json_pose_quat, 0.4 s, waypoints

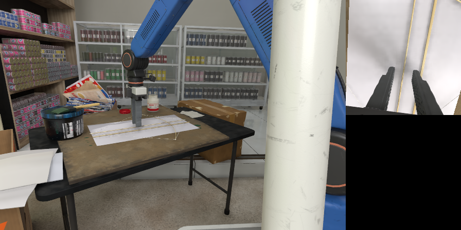R 771 410 37, 0 0 -100, -90 -43 0, 34. Camera -115 324 327, 96 -8 -27, -8 -100 3
{"arm": {"position": [0.771, 0.410, 0.037], "rotation": [0.000, -0.844, 0.536, -0.001], "gripper": 0.034}}

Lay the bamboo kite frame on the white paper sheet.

{"arm": {"position": [0.771, 0.410, 0.108], "gripper": 0.090}}
